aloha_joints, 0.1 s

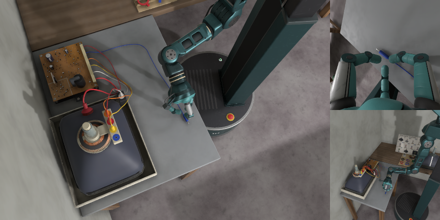R joints -32 0 88 68 -78 93, 273 321 25, -16 45 -88, 30 -83 -47, 21, tips 0 -18 137, 16 9 137, -16 9 137. Torso joints 696. Base. Camera 434 658 1066, -8 -32 -94, -99 9 5
[-0.563, 0.008, 1.527, 1.192, -1.362, 1.616, 0.14, 0.000, -0.018, 0.137, 0.016, 0.009, 0.137, -0.016, 0.009, 0.137, 0.696, 0.000, 0.000, 0.000]

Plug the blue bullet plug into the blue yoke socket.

[-0.577, 0.016, 1.510, 1.193, -1.354, 1.609, 0.14, 0.000, -0.019, 0.136, 0.016, 0.009, 0.137, -0.016, 0.009, 0.137, 0.696, 0.000, 0.000, 0.000]
